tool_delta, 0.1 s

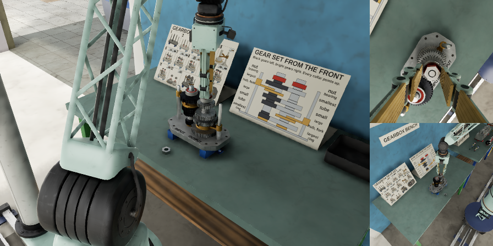R 77 553 1057, 0 100 0, -31 0 -95, 41. Camera 798, 0 55 83, 100 0 0

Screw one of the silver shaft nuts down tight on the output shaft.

R500500500500500459500
